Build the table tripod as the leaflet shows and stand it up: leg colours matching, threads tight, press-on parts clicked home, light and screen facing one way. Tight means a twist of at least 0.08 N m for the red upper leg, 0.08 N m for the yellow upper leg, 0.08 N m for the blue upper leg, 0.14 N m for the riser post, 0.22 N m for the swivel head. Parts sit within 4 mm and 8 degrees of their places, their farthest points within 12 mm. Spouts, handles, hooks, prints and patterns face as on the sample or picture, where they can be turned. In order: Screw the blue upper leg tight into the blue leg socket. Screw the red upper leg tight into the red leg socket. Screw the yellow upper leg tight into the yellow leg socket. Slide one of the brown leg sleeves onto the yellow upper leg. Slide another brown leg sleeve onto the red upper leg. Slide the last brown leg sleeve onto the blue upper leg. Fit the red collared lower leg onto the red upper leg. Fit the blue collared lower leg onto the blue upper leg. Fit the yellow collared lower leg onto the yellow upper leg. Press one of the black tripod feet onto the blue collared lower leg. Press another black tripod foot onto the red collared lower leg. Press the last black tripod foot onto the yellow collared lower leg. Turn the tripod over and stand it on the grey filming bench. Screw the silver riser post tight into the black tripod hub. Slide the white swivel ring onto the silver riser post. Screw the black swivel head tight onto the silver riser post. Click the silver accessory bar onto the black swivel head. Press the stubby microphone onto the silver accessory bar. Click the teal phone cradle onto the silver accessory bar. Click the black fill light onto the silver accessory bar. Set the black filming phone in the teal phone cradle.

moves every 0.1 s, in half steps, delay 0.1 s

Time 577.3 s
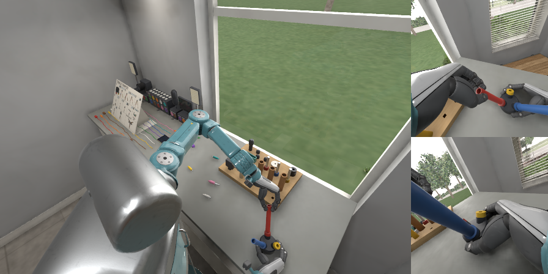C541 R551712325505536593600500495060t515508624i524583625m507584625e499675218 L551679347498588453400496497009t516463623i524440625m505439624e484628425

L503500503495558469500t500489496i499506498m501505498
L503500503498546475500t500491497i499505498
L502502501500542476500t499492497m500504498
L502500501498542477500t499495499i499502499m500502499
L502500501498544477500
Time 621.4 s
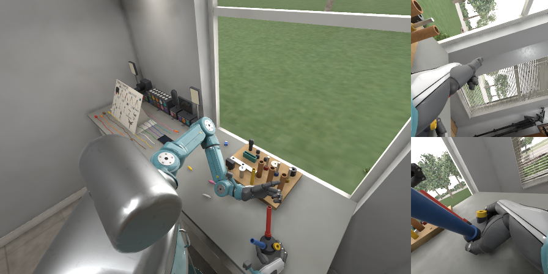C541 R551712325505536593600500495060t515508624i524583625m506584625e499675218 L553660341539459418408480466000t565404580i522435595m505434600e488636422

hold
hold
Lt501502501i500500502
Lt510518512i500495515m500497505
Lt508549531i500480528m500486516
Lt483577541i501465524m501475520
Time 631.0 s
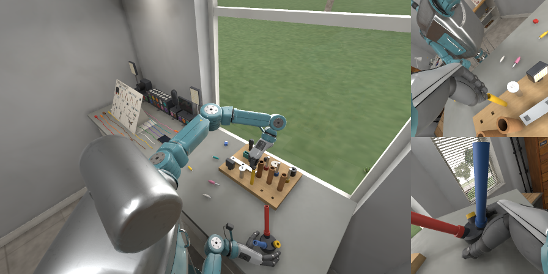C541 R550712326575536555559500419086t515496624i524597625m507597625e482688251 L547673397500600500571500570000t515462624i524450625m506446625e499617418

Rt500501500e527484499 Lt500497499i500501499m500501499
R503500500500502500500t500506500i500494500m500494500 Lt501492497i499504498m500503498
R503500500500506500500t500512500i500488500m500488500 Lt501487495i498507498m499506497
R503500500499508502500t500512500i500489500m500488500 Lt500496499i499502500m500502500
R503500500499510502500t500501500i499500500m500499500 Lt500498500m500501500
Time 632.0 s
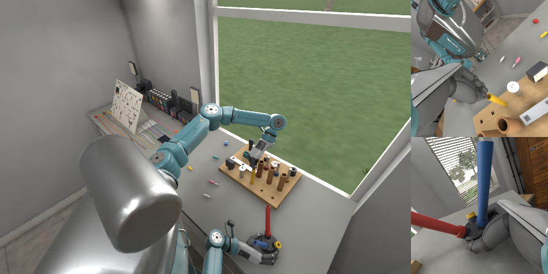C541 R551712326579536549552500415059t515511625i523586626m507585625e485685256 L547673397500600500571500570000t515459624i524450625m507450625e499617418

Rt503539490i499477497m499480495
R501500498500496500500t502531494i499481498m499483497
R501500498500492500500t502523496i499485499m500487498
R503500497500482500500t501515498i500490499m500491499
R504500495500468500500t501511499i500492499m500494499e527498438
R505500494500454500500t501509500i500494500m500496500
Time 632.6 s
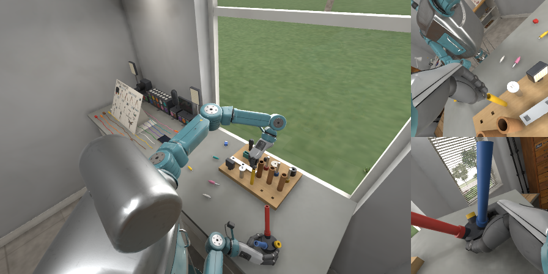C541 R551712326576536554558500419060t515510624i523586626m507584625e486686252 L547673398500600500571500570000t515459624i524450625m507450625e499617418

R508500494500442500500t500508500i500495500m500497500e543478398
R508500494500434500500t501513499i500494500m500495499e548466396
R508500494502434501500t501521498i499490500m499492499e547456403
R508498494503434500500t502531495i499485499m499487498e542450420
R510498495501434498500t502531495i499484499m499486498 L500500500
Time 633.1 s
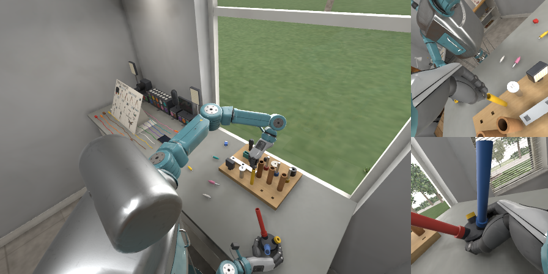C541 R551712326538536585591500459061t515509624i524585625m507584625e497679227 L547673397500600500571500570000t515459624i524450625m507450625e499617418

R508498497500440500500t502530495
R507500498499450502500t502526496i499486499m500488498
R507500498500466500500t501513499i500494500m500494499
R504500498500482500500t501500500i500501500m500501500
R501500498500492500500t500499500
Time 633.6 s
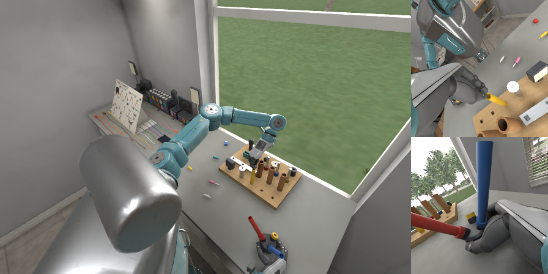C541 R551712325496536593600500504060t515509624i524585626m506583625e503671217 L547673397500600500571500570000t515459624i524450625m507450625e499617418

Rt500499500i500502500m500502500
Rt500499500i500502500m500502500
Rt500498500i500503500m500503500
R500500500500502500500t500491500i500508500m500509500
R500500500500504500500t500490500i500510500m500511500
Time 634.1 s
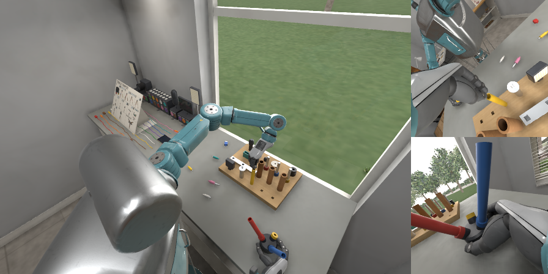C541 R551712325491536593599500510066t515506624i524588626m506587625e503671217 L547673397500600500571500570000t515459624i524450625m507450625e499617418

R499500502500514500500i500507500
R496500502500530500500
R490500502500546500500m500501500
R487500502500562500500
R486502504500572500500
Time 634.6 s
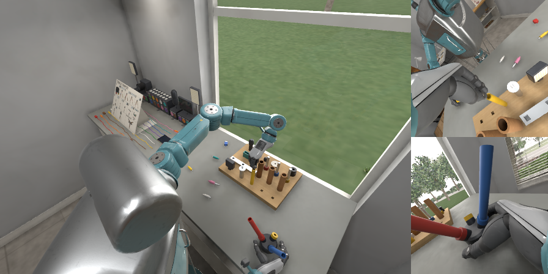C541 R551711325516536592599500483086t515496624i524598626m506597625e503671219 L547673397500600500571500570000t515459624i524450625m507450625e499617418

R486502507500574500500
R488500508500572500500
R491500508500568500500e437544610
R492500506500554500500
R495502503500538500500
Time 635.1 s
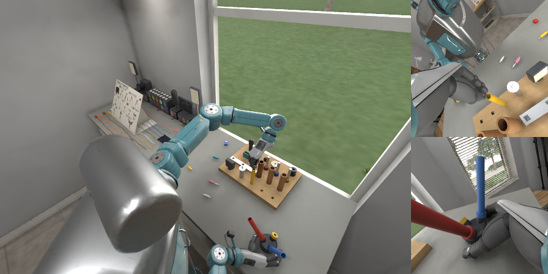C541 R550712326567536565569500428086t515496624i524598626m507598625e490685241 L547673397500600500571500570000t515459624i524450625m507450625e499617418

R499500502500522500500
R499500502
hold
hold
R502500501500500500500t500503500i500498500m500497500 L498500496500492503500
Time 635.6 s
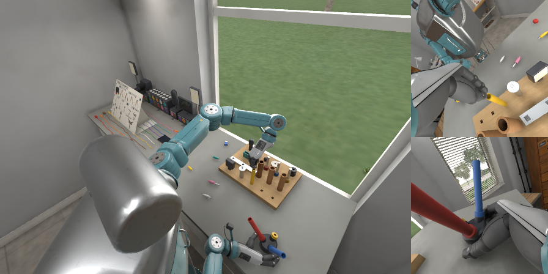C541 R550712326576536555559500419086t515496624i524598626m507597625e485686251 L547673397500600500571500570000t515459624i524450625m507450625e499617418

R503500500500502500500t500509500i500492500m500491500 L495500488500480506500
R503500500t500512500i500489500m500488500 L493500478501466508500
R503500500t500511500i500490500m500488500 L489498470501454511500
R503500500500502500500t500504500i500497500m500495500 L486498461501438514500
R504500498t500499500i500501500m500496500 L482498453500426518500
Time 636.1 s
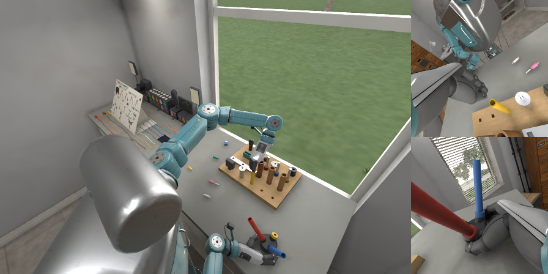C541 R550712326576536554558500418064t515507624i524587626m507585625e485686252 L545673392493600500548503588000t515459624i524450625m507450625e496618420

Rt501520499i499492500m499492499 L479500450499418520500
Rt503541491i499480498m499482495 L479500448499414520500
Rt505555481i498473495m499474492 L480498446500412521500
Rt505550484i498475496m499476493 L483498446500412521500
R500500500500496500500t504545487m499476494 L486498446500412518500
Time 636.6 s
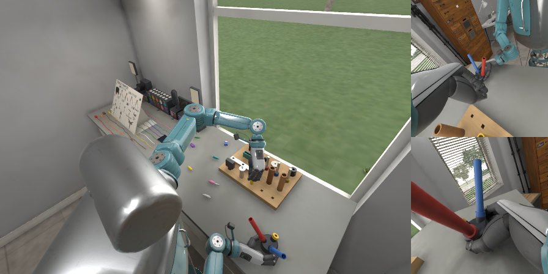C541 R551712325577536553557500418059t515510624i524585626m507584625e485686252 L540673379479597491479505598000t515459624i524450625m507450625e480622427

R500500500500492500500t503538491i499480498m499480496 L490498447500412518500
R501500498500484500500t502531494i499484499m500484497 L496496446499416520500
R503500497500474500500t501523496i499488499m500488498 L500498448499418520500
R504502495500464500500t500515499i500493500m500492499 L508496451499420520500
R505500494500456500500t500509500i500495500m500495500e514498422 L512496455499420520500
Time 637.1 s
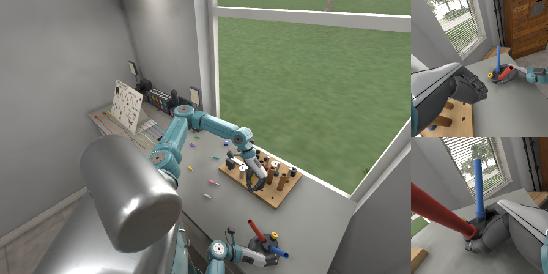C541 R551712326567536564569500428060t515509624i524585625m507584625e487686246 L538672363476593471412492547000t515459624i524450625m507450625e469624429

R507500495500446500500t500507500i500497500m500496500 L520496462500418518500
R508500494500438500500t500509500 L527498468501414520500e557482489
R508500494500440500500t500517499i499493500m500493499 L537500476499414520500e572472480
R508500497502444501500t501528496i499488499m499487498 L543502484500420518500e580466474
R507500498502454501500t502538492i499482498m499482496e539460457 L540506487500432516500
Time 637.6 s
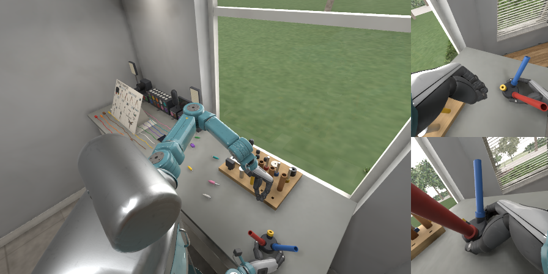C541 R551712325527536589596500471061t515508625i524585626m507584625e494680224 L545671353488589457406475475000t515459624i524450625m507450625e480620427

R505500497500466500500t502537492 L535512488500444513500
R504500498500478500500t502534493i499484498m499483496 L523516488501460508500
R502500501500486500500t502530495i499486499m500485497 L512520489500476506500
Rt501525497i499488500m500488498 L506518490500488503500
R500500500t501519498i499491500m500490499 L502514494
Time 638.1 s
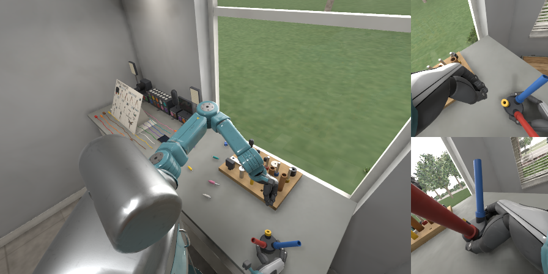C541 R551712325505536593600500495060t515509625i524585625m507583625e500674218 L552675350497589454426467442000t515459624i524450625m507450625e496615419

Rt500515499i499493500m500492499 L501508496
Rt500513499i499494500m500493499
Rt500516499i500493500m500492499
Rt501524497i499489499m499488498
Rt502532495i499485499m499484497
Rt502533494i499484499 L499498507501504498500t500499499i500499500m500499500
Rt502531495i499486499m500485497 L497498516504508498500t500507500i501491501m500491501
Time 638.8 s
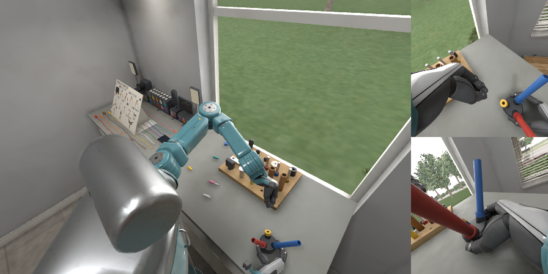C541 R551712325505536593600500495060t515509625i524585626m507583625e500674218 L552677349497589454426468441000t515459624i524450625m507450625e497615418

Rt501528495i499487499m500486497 L495496533508514497500t500515500i501484501m501483500
Rt501526496i499488499m500487497 L495492549514522493500t500517500i500482500m500482500
Rt501524497i499489499m499488498 L494488569519530490500t500512500
Rt501522497i499490499m499489498 L491486584525538490500
Rt501521497m499490498 L489486596528544489500
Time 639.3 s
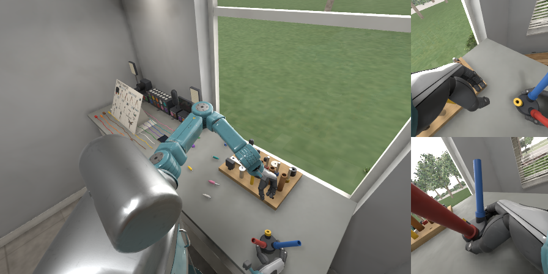C541 R551712325505536593600500495060t515509624i524585625m507583625e500674218 L551675360495593464416477451028t515475624i524432626m507431625e488618424

Rt501519498i499491500 L486486602529546488500
Ri500492500m500491499 L486488599527544487500
Rt501518499 L488494590526542488500
Rt501519498 L491500574523536491500
Rt501520498i499491499m500490498 L492504559519526493500e455520501
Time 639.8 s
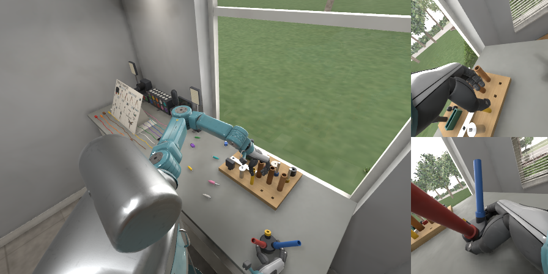C541 R551712325505536593600500495060t515509624i524585625m507584625e500674218 L548672387497599490401495485032t515477624i524430625m507429625e465625430

Rt501522497i499490499 L493508539512518495500e469518499
Rm499489498 L497510521507510498500
Rt501521498i499490500 L501508508503504500500
Ri499491500m500490498 L500504503
Rt501520498
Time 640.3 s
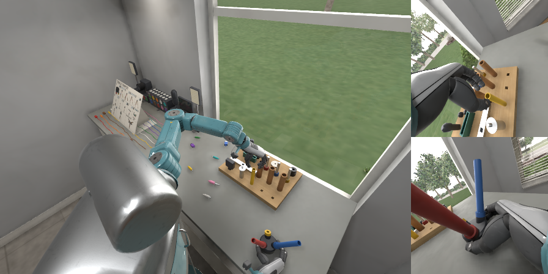C541 R551712325505536593600500495060t515509624i524585625m507583625e500674218 L547674397500600500400500500032t515477624i524430625m507429625e457629430

hold
hold
L500504500
L500510500
L501520498
L501530498499502502500
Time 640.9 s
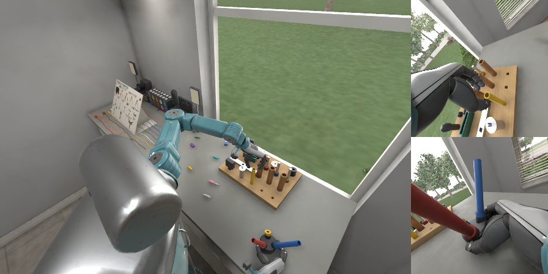C541 R551712325505536593600500495060t515509624i524585625m507583625e500674218 L547676397500600501400500500032t515477624i524430625m507429625e457629430

L500532500
L500530500t500499500i500501500
L500522500t500495500i500505500m500505500
L500512500
Lt500495500i500506500m500505500
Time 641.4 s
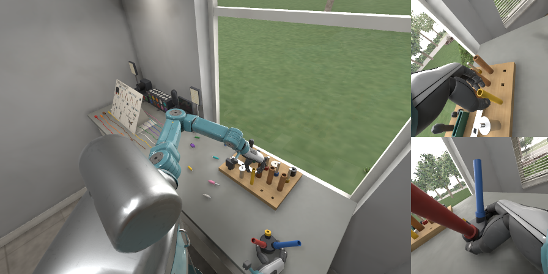C541 R551712325505536593600500495060t515509624i524585625m507583625e500674218 L547683397499600500400499501027t515474624i524433626m507432625e458628430

Lt500496500i500506500m500505500
Lt500496500i500506500m500505500
L500500500t500496500i500506500m500505500
Lt500496500i500506500m500505500
Lt500496500i500506500m500505500
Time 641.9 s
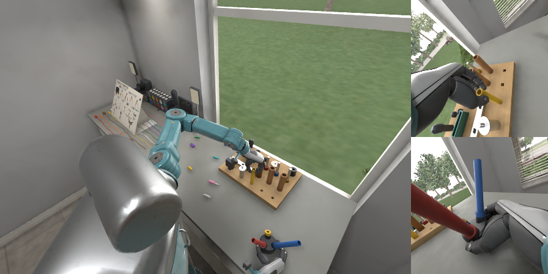C541 R551712325505536593600500495060t515509624i524585625m507583625e500674218 L547683397499600500400499501014t515469624i524441626m507438625e458628430

L500498500t500499500i499502500m500501500
L500496500t500493498i499503498m500502498
L500488500t501487496i498505498m499505497
L500478500t501484495i498506497m499507497
L500468500t501490497i499504498m500505498
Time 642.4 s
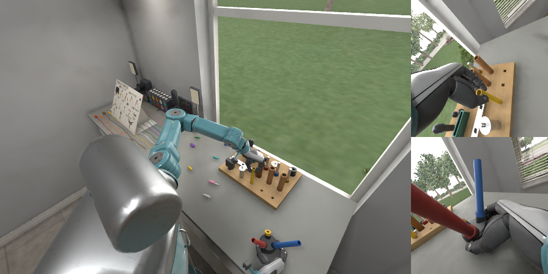C541 R551712325505536593600500495060t515509624i524585625m507583625e500674218 L547681397499600500400499501010t515467624i524444626m506440625e458628430

L500464500t501491497m500505498
L500466500
L500476500i499504499
L500486500
hold
